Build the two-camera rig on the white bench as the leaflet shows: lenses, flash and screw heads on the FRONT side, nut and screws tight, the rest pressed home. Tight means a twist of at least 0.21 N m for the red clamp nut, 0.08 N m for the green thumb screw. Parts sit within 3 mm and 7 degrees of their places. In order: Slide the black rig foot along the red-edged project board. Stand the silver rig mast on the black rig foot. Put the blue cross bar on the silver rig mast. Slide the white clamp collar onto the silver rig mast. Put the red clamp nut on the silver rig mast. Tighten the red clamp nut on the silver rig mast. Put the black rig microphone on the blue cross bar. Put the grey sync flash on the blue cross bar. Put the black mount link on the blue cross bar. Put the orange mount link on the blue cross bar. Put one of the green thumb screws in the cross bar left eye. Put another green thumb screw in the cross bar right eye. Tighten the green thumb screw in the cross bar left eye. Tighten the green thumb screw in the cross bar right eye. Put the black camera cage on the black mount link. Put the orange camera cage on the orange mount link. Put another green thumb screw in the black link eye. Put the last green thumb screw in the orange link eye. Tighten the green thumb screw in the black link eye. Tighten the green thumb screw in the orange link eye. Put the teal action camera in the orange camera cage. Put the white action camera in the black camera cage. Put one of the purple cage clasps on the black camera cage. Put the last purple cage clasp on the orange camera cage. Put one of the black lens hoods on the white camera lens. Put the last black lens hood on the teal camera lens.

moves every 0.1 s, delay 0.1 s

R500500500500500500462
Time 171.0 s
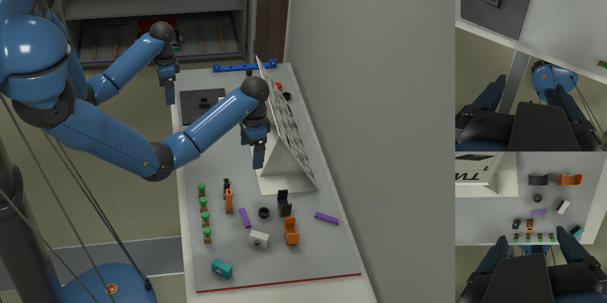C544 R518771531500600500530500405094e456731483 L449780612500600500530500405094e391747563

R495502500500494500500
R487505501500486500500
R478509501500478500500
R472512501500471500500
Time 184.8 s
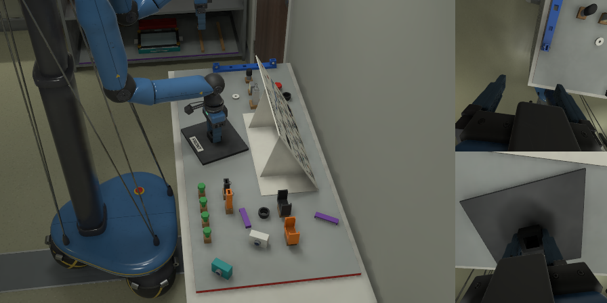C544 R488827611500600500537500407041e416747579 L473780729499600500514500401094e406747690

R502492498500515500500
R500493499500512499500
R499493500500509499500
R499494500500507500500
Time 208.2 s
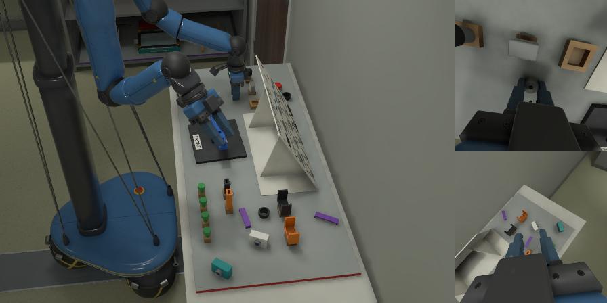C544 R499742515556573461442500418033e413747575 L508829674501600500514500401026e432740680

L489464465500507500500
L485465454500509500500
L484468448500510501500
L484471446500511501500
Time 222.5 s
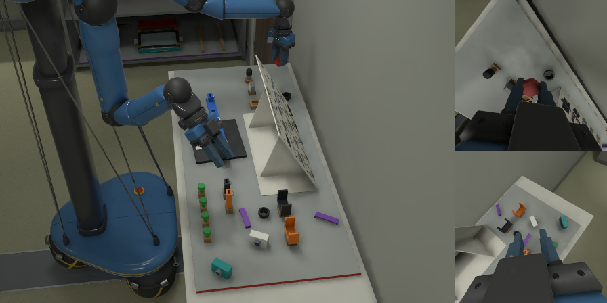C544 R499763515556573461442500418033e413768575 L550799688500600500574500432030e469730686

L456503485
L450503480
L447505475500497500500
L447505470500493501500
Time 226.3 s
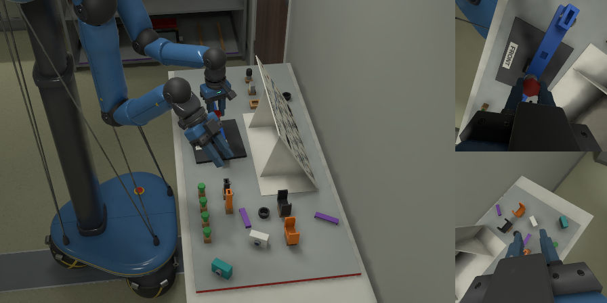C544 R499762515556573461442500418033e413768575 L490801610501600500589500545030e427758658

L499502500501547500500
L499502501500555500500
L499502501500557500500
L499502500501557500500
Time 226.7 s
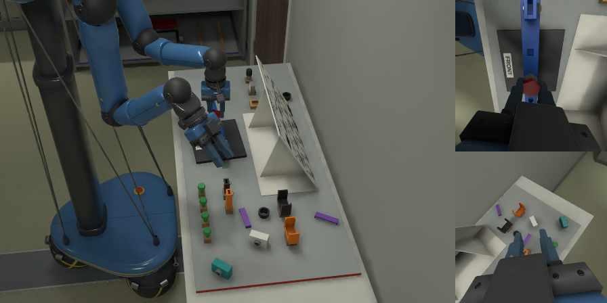C544 R499763515556573461442500418033e413768575 L490801610500600500600500490030e427758658

L500502500501556500500
L500502501501556500500
L499502501501557500500
L499502500501557499500
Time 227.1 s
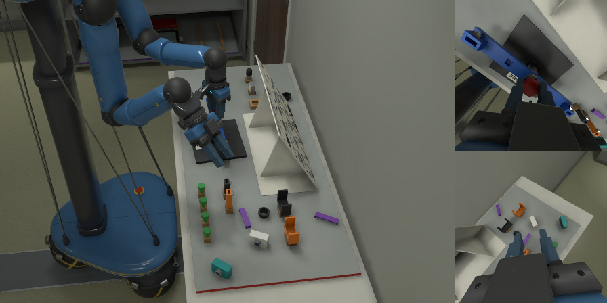C544 R499762515556573461442500418033e413768575 L490801610500600500558500419030e427758658

L499502500501557499500
L500502500501557499500
L500502500501556499500
L500502500500556499500
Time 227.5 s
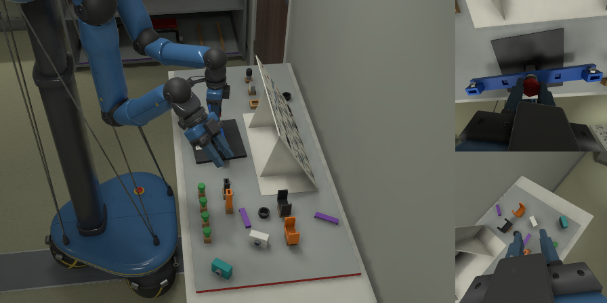C544 R499762515556573461442500418033e413768575 L490801610500600500476500403030e427758658

L500502500500557499500
L499502500500557499500
L499502500500557499500
L499502500500557499500
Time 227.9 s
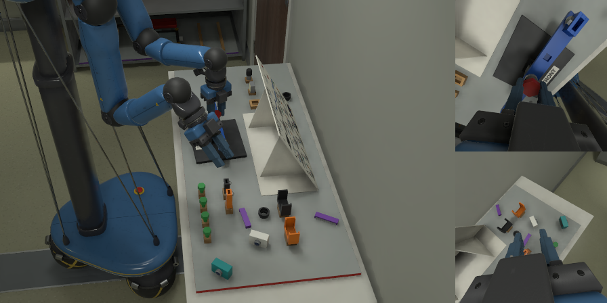C544 R499762515556573461442500418033e413768575 L490801610500600500411500454030e427758658

L499502500500556499500
L499502500500556499500
L499502500500557499500
L499502500500557500500
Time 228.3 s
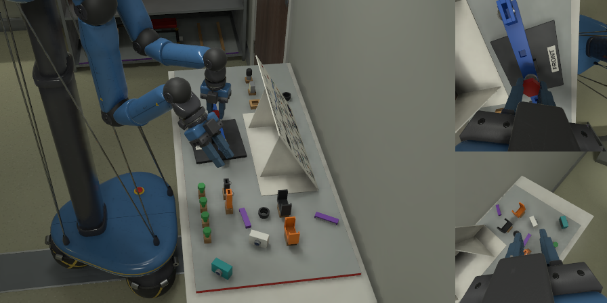C544 R499762515556573461442500418033e413768575 L490801610500600501407500537030e427758658

L499502500500557500500
L499502500500556500500
L499502500500556500500
L499502501500557500500
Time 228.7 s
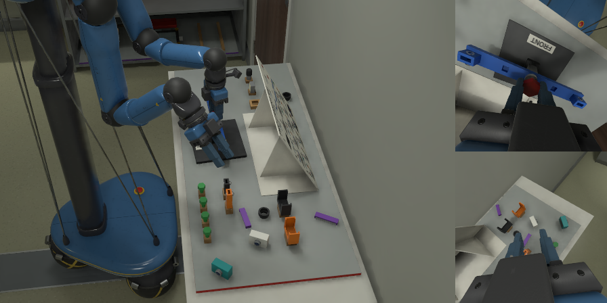C544 R499762515556573461442500418033e413768575 L490801610500600501467499594030e427758658

L499502501500553500500
L499502500500533500500
L499502500500512500500
hold
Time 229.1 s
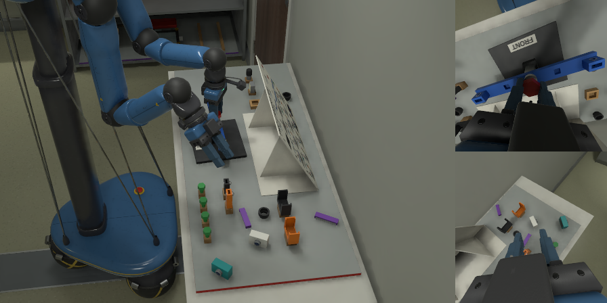C544 R499762515556573461442500418033e413768575 L490801610500600501536499593030e427758658

hold
L499500500
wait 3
L499500500500500500514
hold
hold
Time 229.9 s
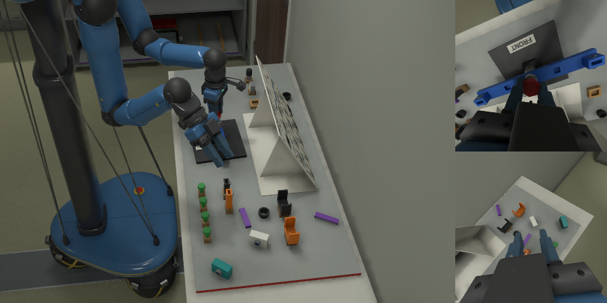C544 R499762515556573461442500418033e413768575 L490801610500600501538499593030e427758658

hold
hold
hold
L499500500500498500500
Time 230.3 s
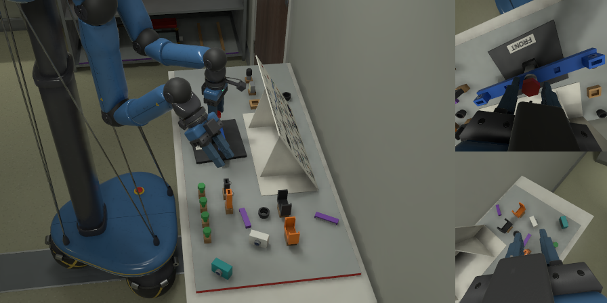C544 R499762515556573461442500418033e413768575 L490801610500600501538499593044e427758658

L499501500500480500500
L499502500500458500500
L499501500500447500500
L499500500500443499500
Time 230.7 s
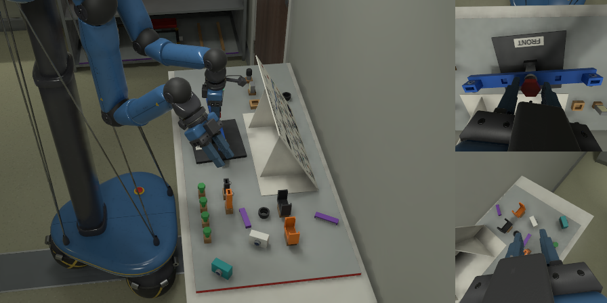C544 R499762515556573461442500418033e413768575 L490802610500600501496499600044e427758658

L499500500500443499500
L499500500499443500500
L499500500499443500500
L499500501500443500500
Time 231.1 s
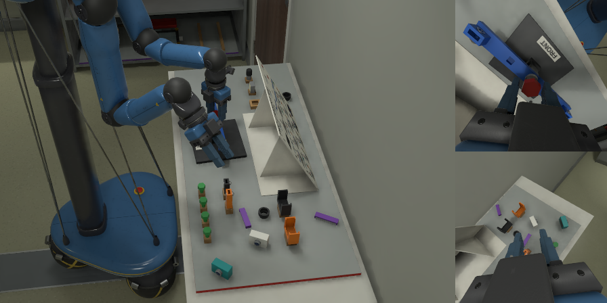C544 R499762515556573461442500418033e413768575 L491802610500600500421500561044e427758658

L498500500500443500500
L499500500500443500500
L499500500500443500500
L499500500500443500500
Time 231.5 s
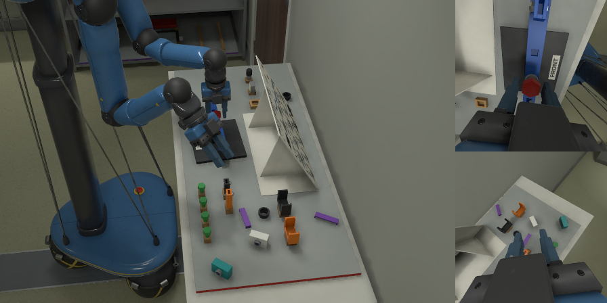C544 R499763515556573461442500418033e413768575 L491802610500600500402500479044e427758658

L499500500500443500500
L499500500500443500500
L499500500500443499500
L499500500500443499500
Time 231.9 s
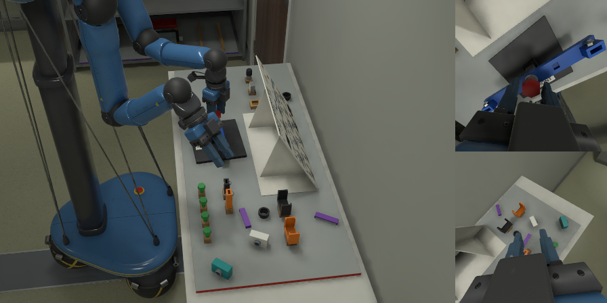C544 R499763515556573461442500418033e413768575 L491802610500600501454501411044e427758658

L498500500499443500500
L499500500499443500500
L499500500500443500500
L499500500500443500500
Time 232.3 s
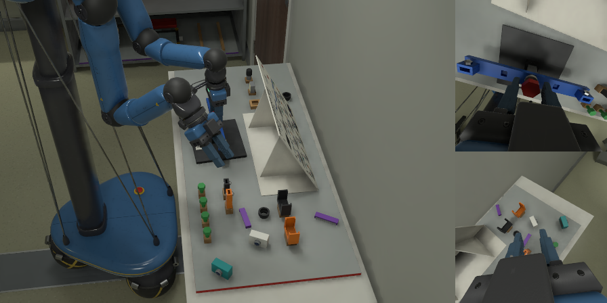C544 R499762515556573461442500418033e413768575 L491802610500600500538500408044e427758658

L499500500500443499500
L499500500500443499500
L498500500499443500500
L499500500499445500475
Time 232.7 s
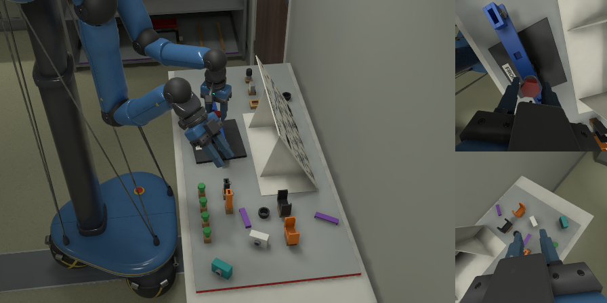C544 R499763515556573461442500418033e413768575 L491802610500600501595500470044e427758658

L499500500500463500500
L499500500500485500500
hold
hold
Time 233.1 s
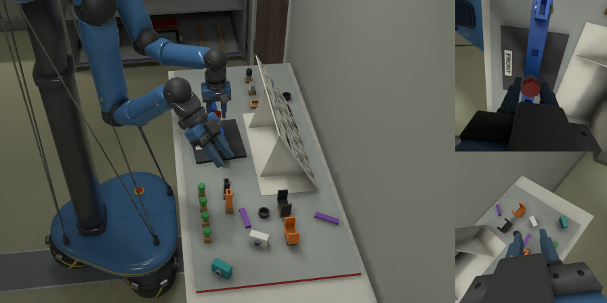C544 R499763515556573461442500418033e413768575 L491802610500600500599500514032e427758658

hold
L499500500500502499500
L499500500500520500500
L499500500500543500500
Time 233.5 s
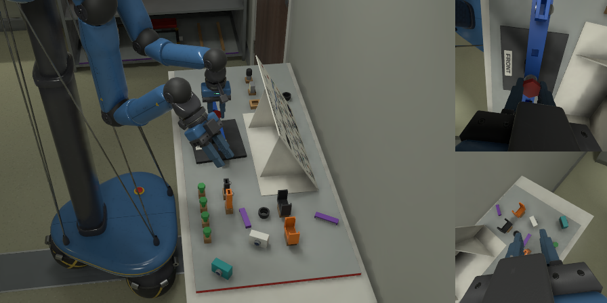C544 R499762515556573461442500418033e413768575 L490802610500600500600500509030e427758658

L499500500500554500500
L499500500501556500500
L499500500501557500500
L499500501500557500500
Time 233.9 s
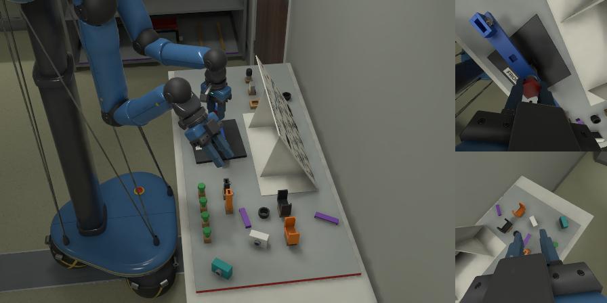C544 R499763515556573461442500418033e413768575 L491802610500600500575500434030e427758658

L499500501500557500500
L499500500501557500500
L499500500501557499500
L499500501501558499500
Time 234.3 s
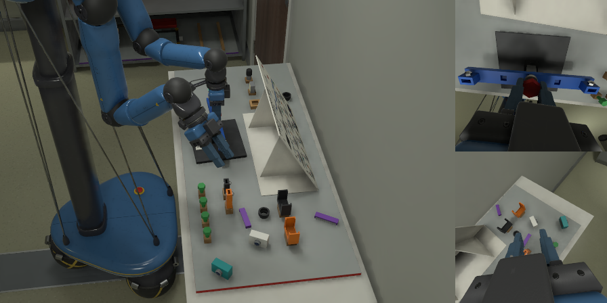C544 R499762515556573461442500418033e413768575 L490802610500600500498500400030e427758658

L499500501501558500500
L499500501501557500500
L499500501501557499500
L499500501501557499500
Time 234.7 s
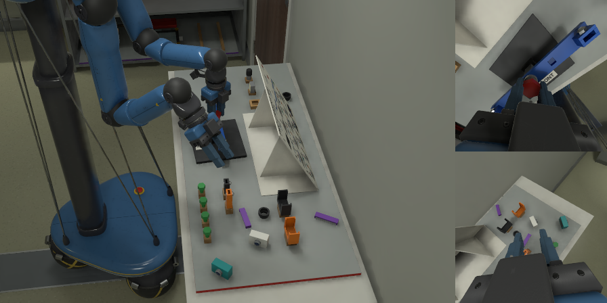C544 R499763515556573461442500418033e413768575 L490802610500600500422500438030e427758658

L499500501501557499500
L500500500501557499500
L500500500501557499500
L500500501500557499500
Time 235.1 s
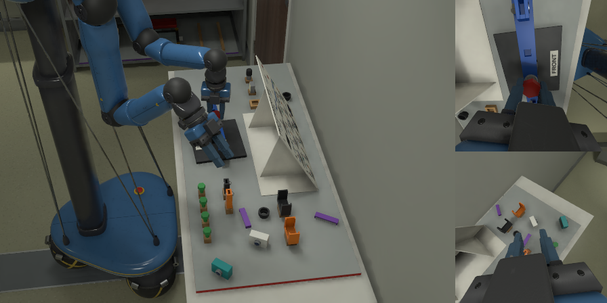C544 R499762515556573461442500418033e413768575 L490802610499600500402499520030e427758658

L499500501500557499500
L499500500500557499500
L500500500501557499500
L500500500501557499500
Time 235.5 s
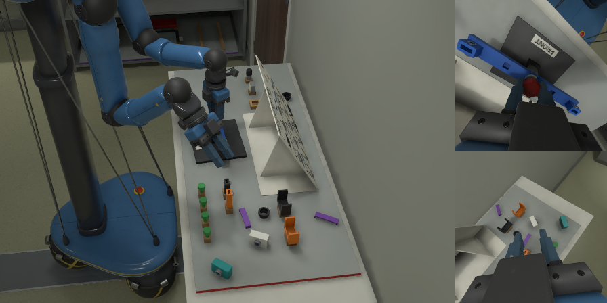C544 R499763515556573461442500418033e413768575 L490802610500600500452500588030e427758659

L499500500500557499500
L499500500500556499500
L500500500500538500500
L500500500500514500500
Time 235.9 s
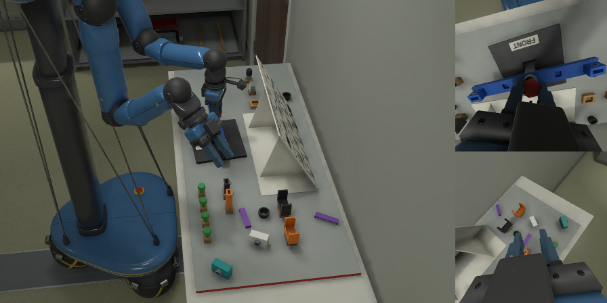C544 R499763515556573461442500418033e413768575 L490802610500600501532499595030e427758658

hold
L499500500500500499500
L499500500500500499514
hold
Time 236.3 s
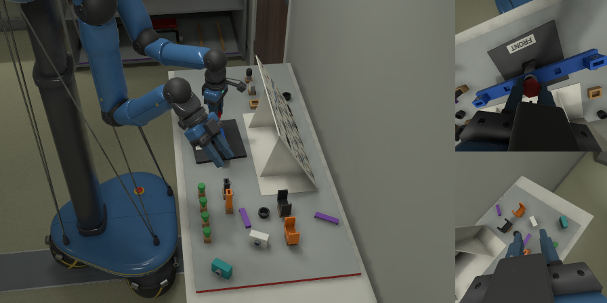C544 R499763515556573461442500418033e413768575 L490802610500600501537499593030e427758658

hold
hold
hold
hold
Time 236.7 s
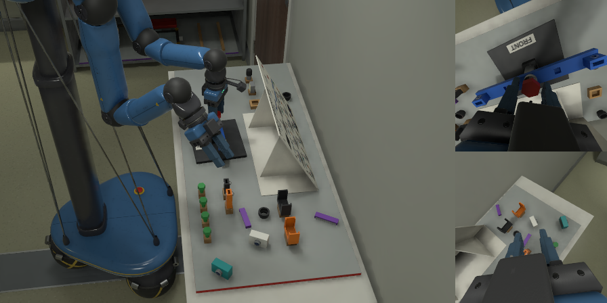C544 R499763515556573461442500418033e413768575 L491802610500600501537499593044e427758658

L499500500500499500500
L499500500500481500500
L499499500500458500500
L499499500500446500500
L499500500499443500500
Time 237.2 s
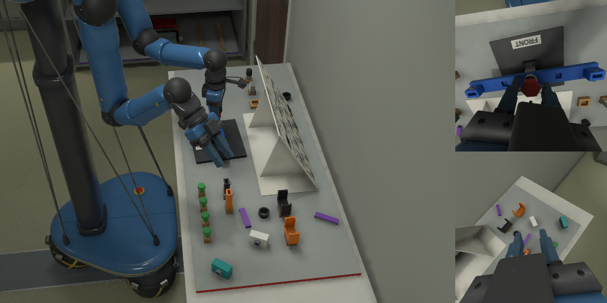C544 R499762515556573461442500418033e413768575 L491802610500600501507499600044e427758658

L498500500500443499500
L498500500500443500500
L499500500500443500500
L499500500500443500500
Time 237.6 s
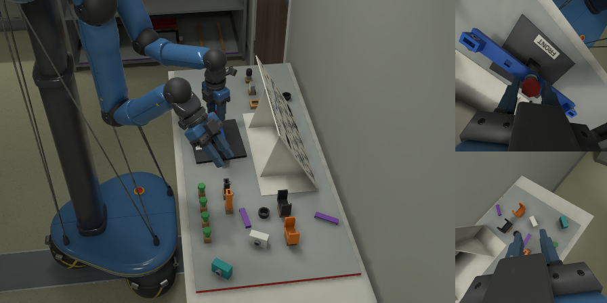C544 R499763515556573461442500418033e413768575 L490802610500600500428500569044e427758658

L499500500500443500500
L499500500500443500500
L499500500500443499500
L499500500500443499500
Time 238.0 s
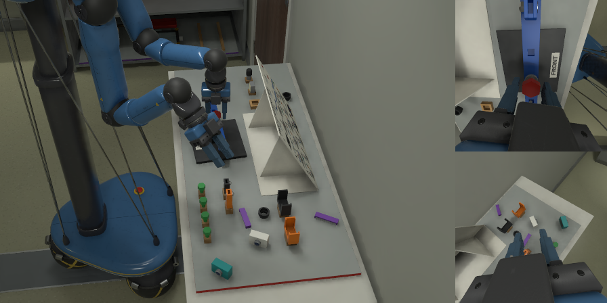C544 R499763515556573461442500418033e413768575 L491802610500600501401500490044e427758658

L499500500499443500500
L499500500499443500500
L499500501500443500500
L498500500500443500500
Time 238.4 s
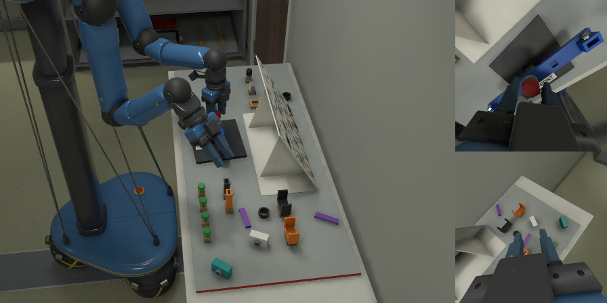C544 R499762515556573461442500418033e413768575 L491802610500600500444500417044e427758658

L499500500500443500500
L499500500500443500500
L499500500499443499500
L499500500499443499500
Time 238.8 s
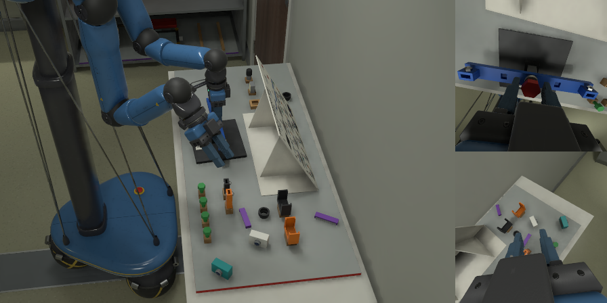C544 R499763515556573461442500418033e413768575 L491802610500600501528501404044e427758658

L498500500500443500500
L498500500500443500500
L499500500500443500500
L499500500500445500475
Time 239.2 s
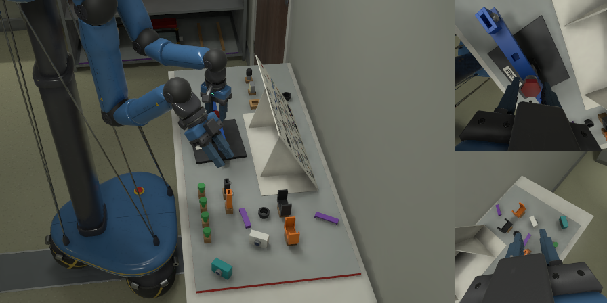C544 R499762515556573461442500418033e413768575 L490802610500600501592500460044e427758658

L499499500500463500500
L499499500500486499500
hold
L499500500500500500500
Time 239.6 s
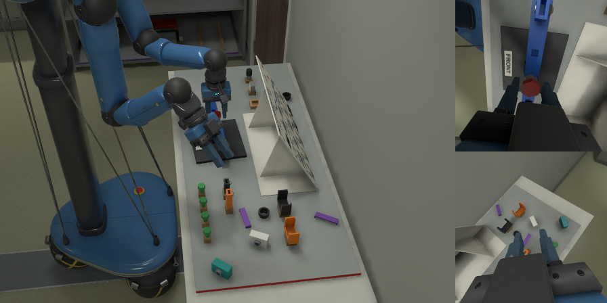C544 R499763515556573461442500418033e413768575 L491802610500600501599500514044e427758658

hold
L499501500500501500500
L499501500500520500500
L499501500500543500500
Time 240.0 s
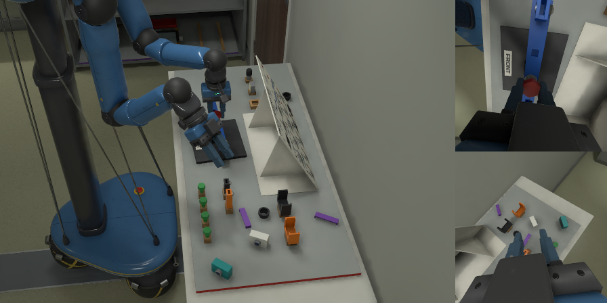C544 R499762515556573461442500418033e413768575 L491802610500600501600500509030e427758658

L499501500500554500500
L499501500500556500500
L499501500500557500500
L498501500501557500500
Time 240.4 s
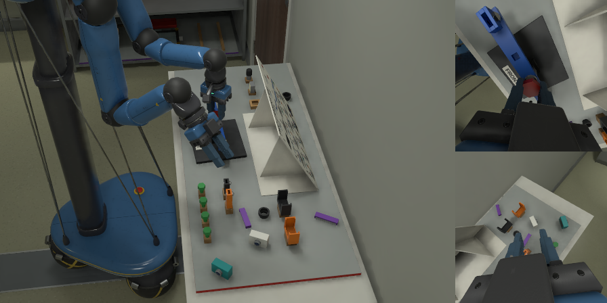C544 R499762515556573461442500418033e413768575 L491802610501600500582500442030e427758658

L498501500501557500500
L499501501501557500500
L499501501501557500500
L499501501501557500500
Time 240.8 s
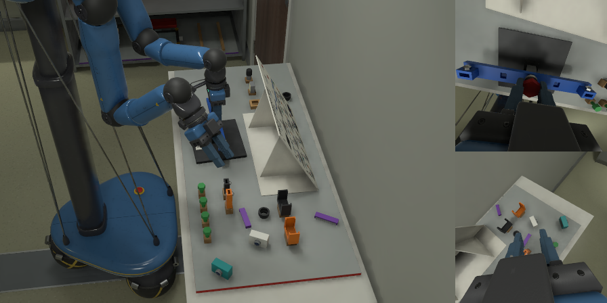C544 R499763515556573461442500418033e413768575 L490802610501600500509500400030e427758659

L499501501502557500500
L499501501502557500500
L499501501501557499500
L499501501501557499500
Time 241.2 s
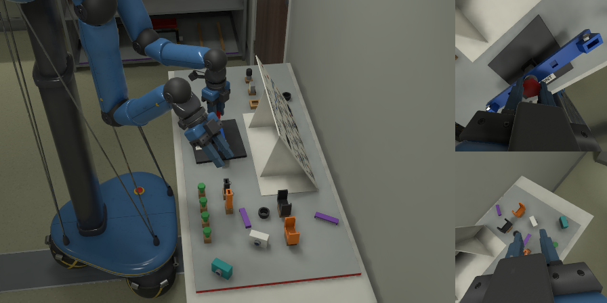C544 R499762515556573461442500418033e413768575 L490802610500600500429499429030e427758659

L500501501501557499500
L500501501501557499500
L500501501501557499500
L500501500501557499500
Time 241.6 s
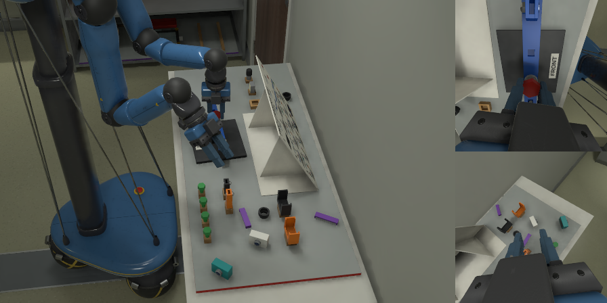C544 R499762515556573461442500418033e413768575 L490802610499600500400499509030e427758658

L500501500501557499500
L500501501500557499500
L500501501500557499500
L500501500500557499500
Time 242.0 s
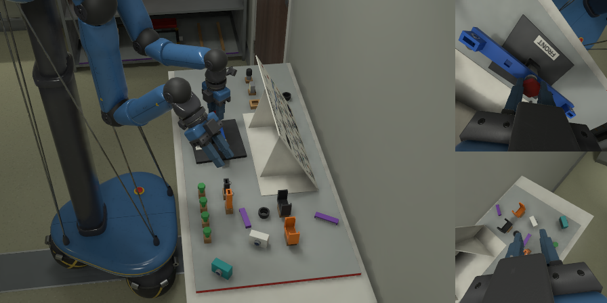C544 R499762515556573461442500418033e413768575 L490802610499600500443499582030e427758658

L500501500500558499500
L500501500500556499500
L500501500500537499500
L499500500500514499500
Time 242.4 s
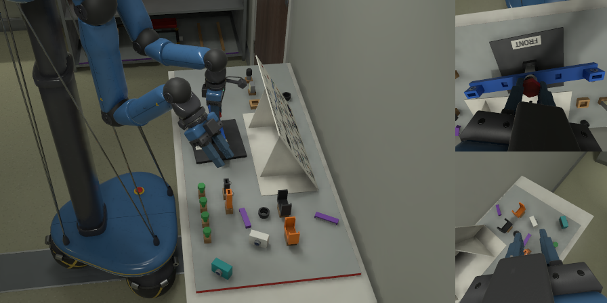C544 R499762515556573461442500418033e413768575 L490802610500600501526499597030e427758658

hold
hold
L500500500500500500514
hold
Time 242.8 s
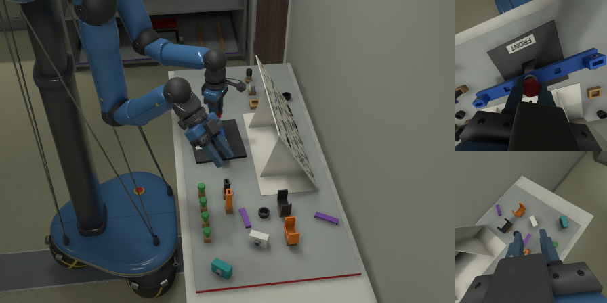C544 R499763515556573461442500418033e413768575 L490802610500600501538499593030e427758658

hold
hold
hold
hold
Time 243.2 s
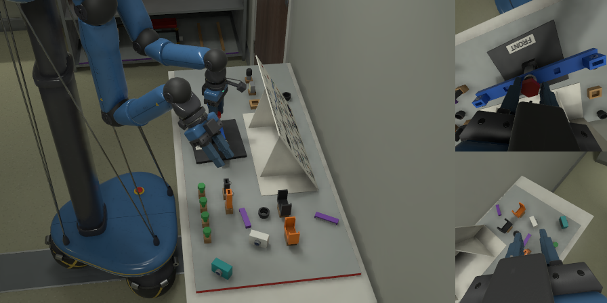C544 R499762515556573461442500418033e413768575 L490802610500600501538499593044e427758658

L498500499500499500500
L498500499500481500500
L499500500500457499500
L499500500500445499500
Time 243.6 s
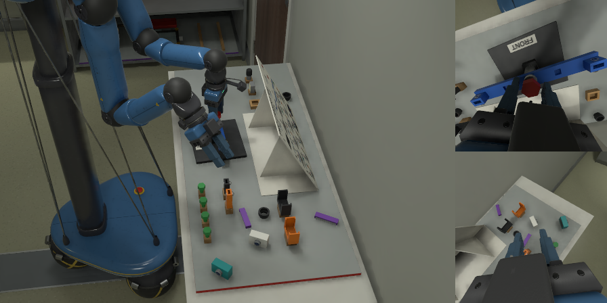C544 R499762515556573461442500418033e413768575 L490802610500600501526499597044e427758658

L499500500499444500500
L499500500499443500500
L499500500500443500500
L499500500500443500500
